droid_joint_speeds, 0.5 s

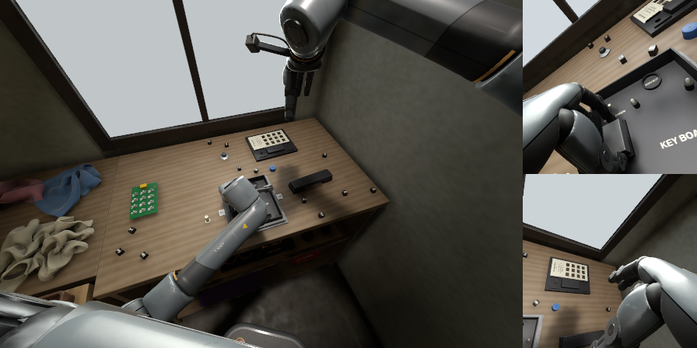R joints 98 41 -67 81 -110 84 -120, 605 36 380, 0 0 -100, 100 0 0, 96, tips 17 -13 122, 29 106 123, 6 107 125, -18 107 121. L joints 3 12 -30 106 -23 -90 71, 507 184 30, 0 -1 -100, -76 -66 1, 25, tips 17 -18 123, 26 -73 125, 6 -45 64, -14 -43 57. Torso joints 689. Base. Head 11 48. Camera 127 16 642, 65 13 -75, 20 -98 0

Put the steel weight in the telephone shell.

[0.00, 0.00, 0.00, -0.01, 0.00, 0.00, 0.00, 0.00, 0.000, 0.000, 0.000, 0.000, 0.000, 0.000, 0.000, 0.000, 0.000, 0.000, 0.000, 0.000, 0.00, 0.00, 0.00, -0.01, 0.00, 0.01, 0.00, 0.72, -0.006, 0.035, 0.006, 0.002, -0.034, 0.008, 0.000, 0.000, 0.000, 0.000, 0.000, 0.000, 0.000, 0.000, 0.000, 0.000, 0.00, 0.00]
